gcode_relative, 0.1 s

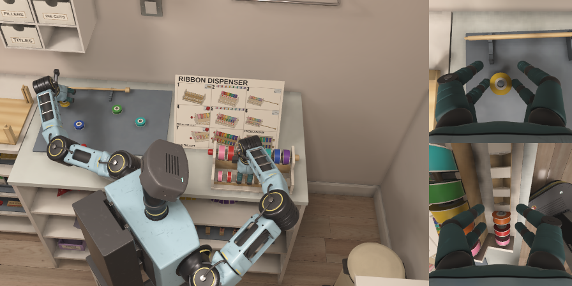R 471 107 83, 12 18 -98, -65 -73 -21, 50, tips 19 -33 131, 19 33 131, -19 35 131, -19 -35 131. L 96 866 64, 37 43 -82, 76 -65 1, 54, tips 19 35 131, 19 -35 131, -19 -26 133, -19 28 132. Base. Camera -261 -671 1544, 38 51 -77, 81 -58 2

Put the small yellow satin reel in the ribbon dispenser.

T1 G91 G1 X-1.9 Y-9.7 Z6.0 A1.9 B1.8 C-2.8 S50.4
T2 G91 G1 X18.1 Y-12.5 Z7.9 A-1.1 B-0.5 C-1.2 S54.3
